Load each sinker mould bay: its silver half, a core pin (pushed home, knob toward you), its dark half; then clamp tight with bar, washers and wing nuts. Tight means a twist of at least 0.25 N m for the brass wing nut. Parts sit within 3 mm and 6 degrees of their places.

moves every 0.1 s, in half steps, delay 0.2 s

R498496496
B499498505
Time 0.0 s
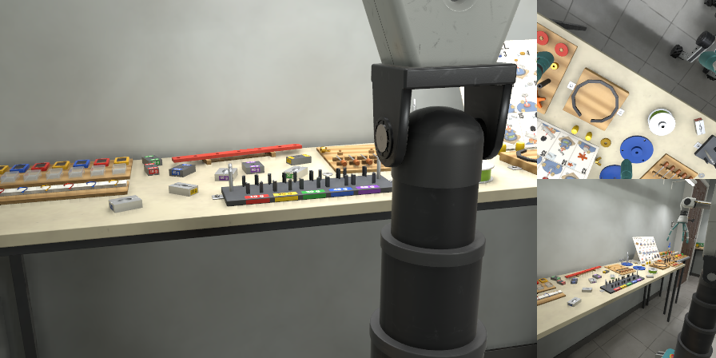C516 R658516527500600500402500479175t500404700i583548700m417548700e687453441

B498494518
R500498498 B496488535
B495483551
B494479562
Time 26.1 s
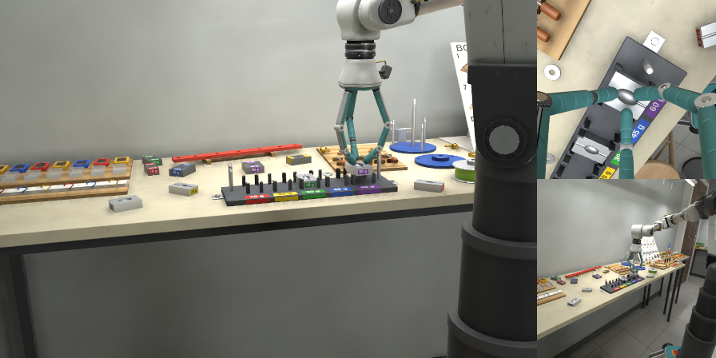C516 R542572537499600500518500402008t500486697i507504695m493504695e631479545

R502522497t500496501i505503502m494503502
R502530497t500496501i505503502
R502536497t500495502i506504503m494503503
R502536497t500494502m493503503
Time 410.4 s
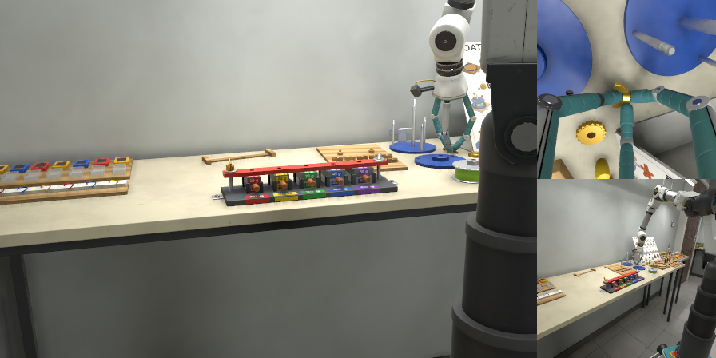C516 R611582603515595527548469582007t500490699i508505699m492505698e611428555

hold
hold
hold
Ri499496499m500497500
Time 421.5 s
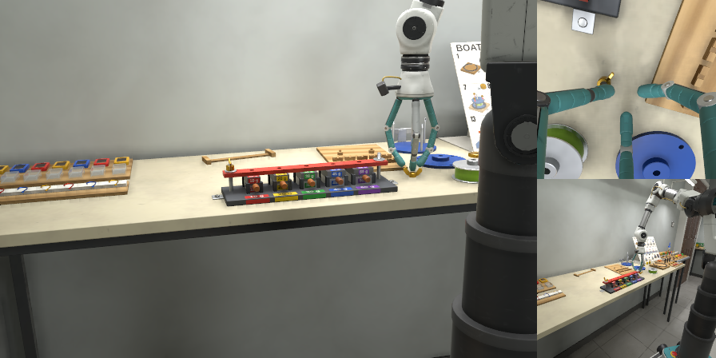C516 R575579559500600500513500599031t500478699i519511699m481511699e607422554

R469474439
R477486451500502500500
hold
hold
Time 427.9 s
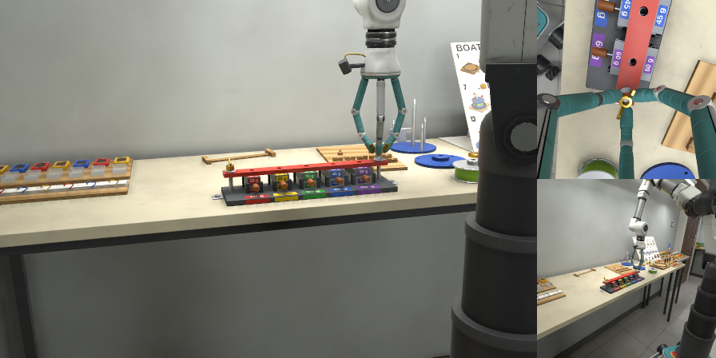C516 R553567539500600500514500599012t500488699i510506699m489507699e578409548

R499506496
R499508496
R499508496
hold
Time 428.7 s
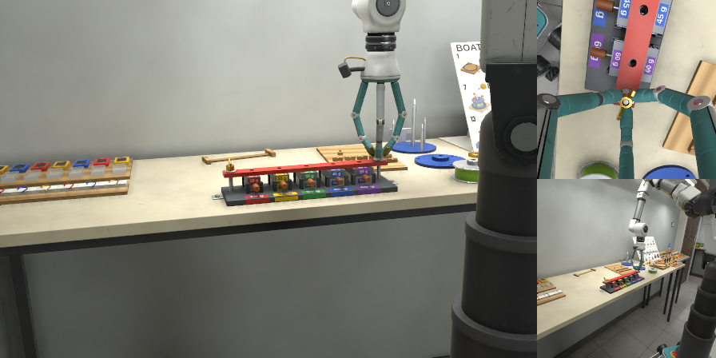C516 R553568539500600500519500598012t500488699i510506699m488507699e576410549

R500500497500640500500e498504501
R500500497500608500500t500507498i494496497m507490496e500504503
R500498497500566500500e503504503
Re507506505
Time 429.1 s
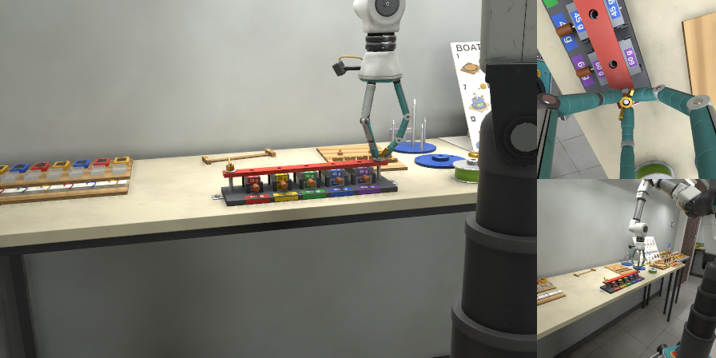C516 R553568539500600500575500566012t500488699i510505699m489508699e574409548

Re511508507
Re514508507
Re514508507
Re516508507
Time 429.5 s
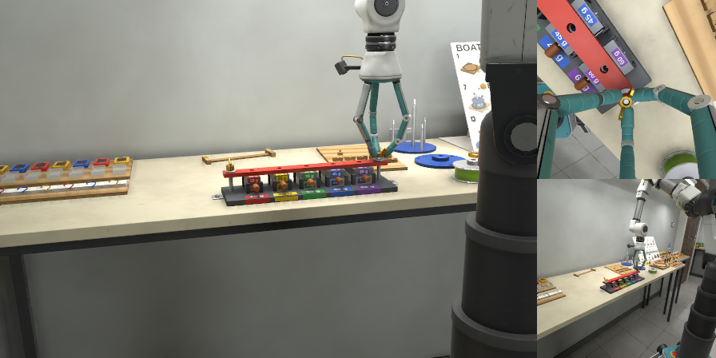C516 R553568539500600499583500556012t500488699i510506699m489508699e573409548

Re516506507
R502498496t500505499i495497499m505492498
Rt500502499i498499499m502497499
Rt500499500i501500500m499500500
Rt500499500i501501500m499501500
R503498497t500498500i502501500m498501500
R506496498t500498500i502501500m498501500
R509494498t500494500i505503500m495502500
R510492499t500489500i509505500m490504500
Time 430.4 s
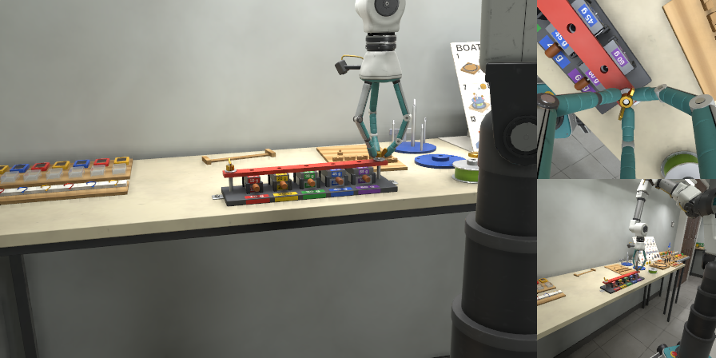C516 R553568539500600500583500556017t500486699i512507699m488509699e574409548

R510492499t500486500i512507500m488505500
R510490499
R510492499i505503500
R510492499
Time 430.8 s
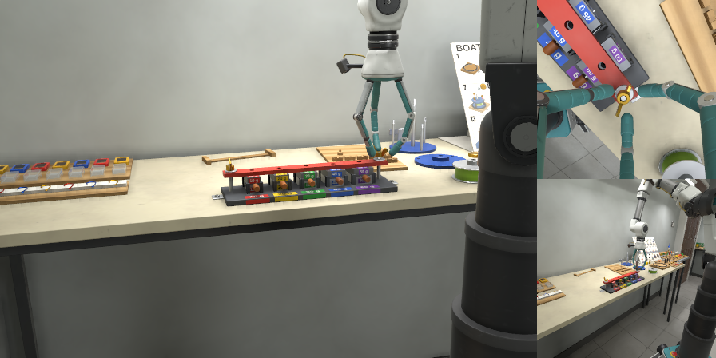C516 R554567539500600500583500556042t500472699i523513699m476514700e576408548

R508492501
R503494513
R498496525
R503498537
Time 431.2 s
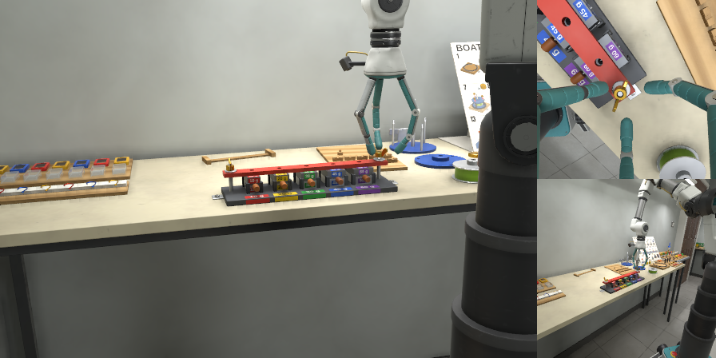C516 R555566540500600500583500556048t500470699i526515699m474515700e580408548

R514498538
R529498531
R540498519
R545498503
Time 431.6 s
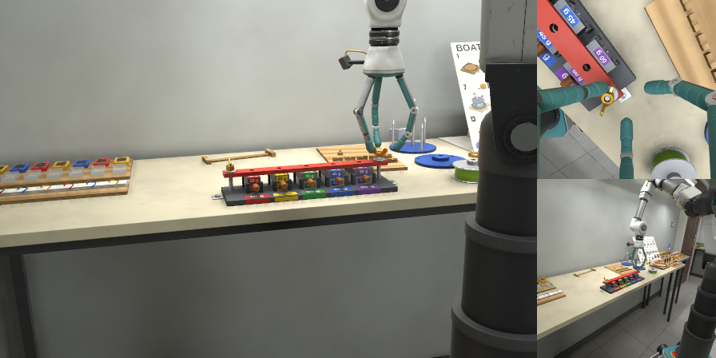C516 R556566545500600499583500556049t500467700i526515699m474515700e589410549

R548498488t500506499
R541500470t500507499
R529500457t500508499
R511498448
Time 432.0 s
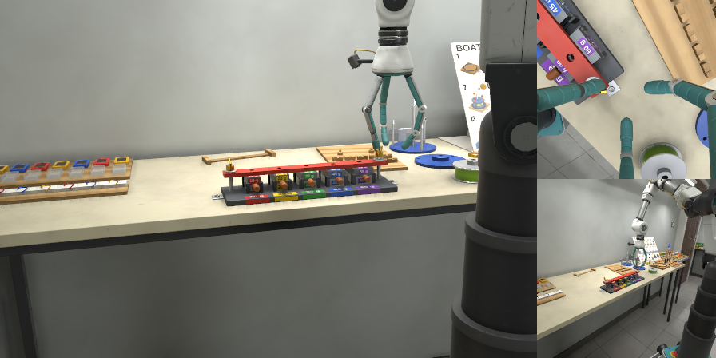C516 R562566546500600499583501556049t500467700i526515699m474515700e593409549

R493498446e431492496
R472498455e450502500
R460500469t500497501e471512506
R454500489t500494501e503520513
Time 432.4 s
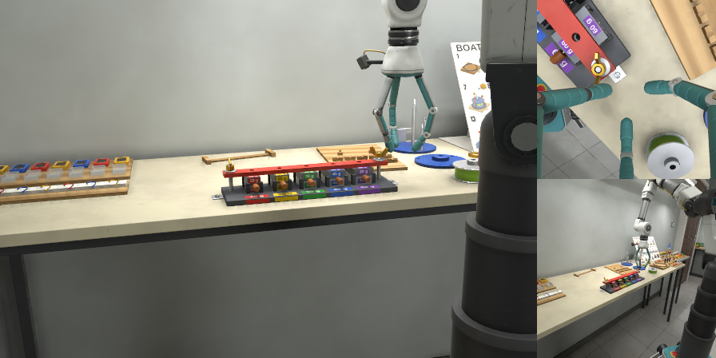C516 R564566540500600500583500556044t500476698i526515699m474515700e582406547

R456500507t500492501e523524517
R463500524t500491501e544528520
R475500535t500493501e558530519
R492500543t500495501
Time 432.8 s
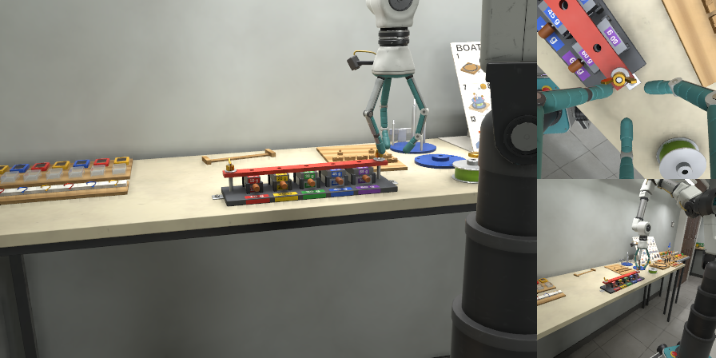C516 R557566539500600500583500556046t500472699i526515699m474515700e582408548

R511500543
R530500535
R541500523t500503500
R548498504t500505500
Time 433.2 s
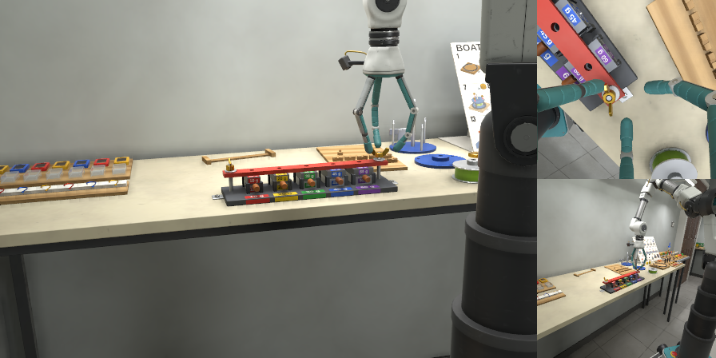C516 R556567545500600499583500556051t500464700i526515699m474515700e591411550

R548498485t500507499
R541498468t500508499
R529500454t500509498
R510500447t500506499
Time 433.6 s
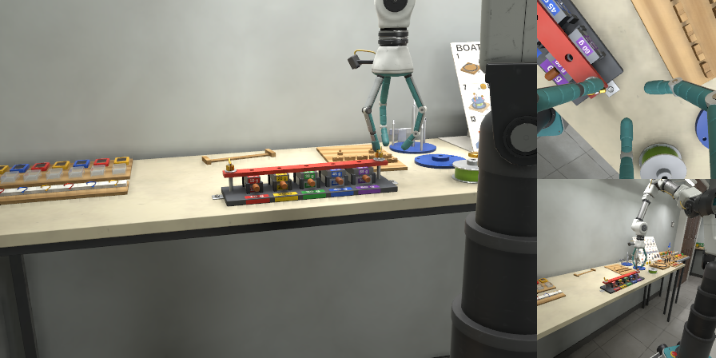C516 R562567547499600500583501556051t500465700i526515699m474515700e594410549

R494500447
R474498454e432498498
R460498469t500497501e449504502
R454500487t500495501e478512508
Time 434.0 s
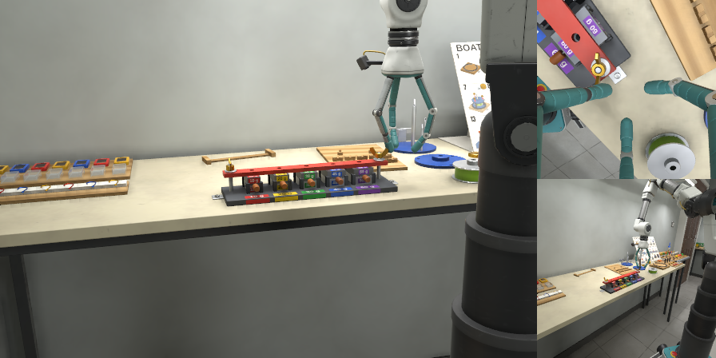C516 R564567540500600500583500556044t500476698i526515699m474515700e585407548

R454500505t500493501e512520514
R464500523t500492501e540526519
R476500536t500493501e558528519
R492500543t500494501e568528518
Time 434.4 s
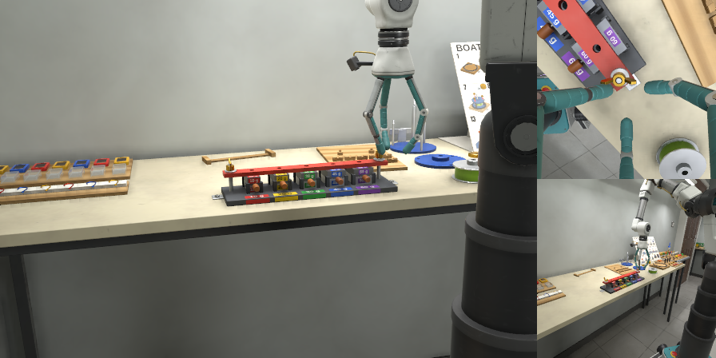C516 R557567539501600500583500556045t500473699i526515699m474515700e581409548

R511500543e573524514
R529498533e567516508
R541498520t500502500e558508503
R548498504t500505500e540500497
